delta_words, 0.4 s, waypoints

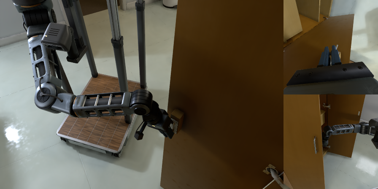R 82 790 453, 46 89 -3, -73 40 56, 11. Camera 1745, -2 77 64, 100 3 0

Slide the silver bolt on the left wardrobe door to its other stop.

R down 1 away 1 tipleft 1 open 13
